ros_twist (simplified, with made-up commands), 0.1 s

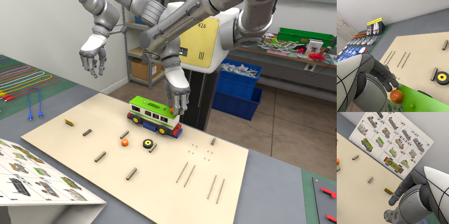R 471 -263 185, 0 0 -100, 100 0 0, 3, tips 16 37 134, 17 65 135, 7 47 80, -11 44 71. L 451 80 130, 0 1 -100, -56 -83 0, 33, tips 15 -26 134, 26 -75 135, 7 -75 135, -11 -44 71. Base. Camera 943 293 505, -73 -35 -59, -47 88 6

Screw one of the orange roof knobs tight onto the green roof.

right_twist: {linear: {x: 0.000, y: 0.000, z: 0.000}, angular: {x: 0.00, y: 0.00, z: 0.00}}
right_gripper: {position: 0.003}
right_thumb: {thumb_x: 0.000, thumb_y: 0.000, thumb_z: 0.000}
right_index: {index_x: 0.000, index_y: 0.000, index_z: 0.000}
right_middle: {middle_x: 0.000, middle_y: 0.000, middle_z: 0.000}
right_ring: {ring_x: 0.000, ring_y: 0.000, ring_z: 0.000}
left_twist: {linear: {x: 0.000, y: 0.000, z: 0.000}, angular: {x: 0.00, y: 0.00, z: 0.00}}
left_gripper: {position: 0.025}
left_thumb: {thumb_x: 0.000, thumb_y: 0.000, thumb_z: 0.000}
left_index: {index_x: 0.000, index_y: 0.000, index_z: 0.000}
left_middle: {middle_x: 0.000, middle_y: 0.013, middle_z: 0.000}
left_ring: {ring_x: 0.000, ring_y: 0.000, ring_z: 0.000}
cmd_vel: {linear: {x: 0.000, y: 0.000}, angular: {z: 0.00}}
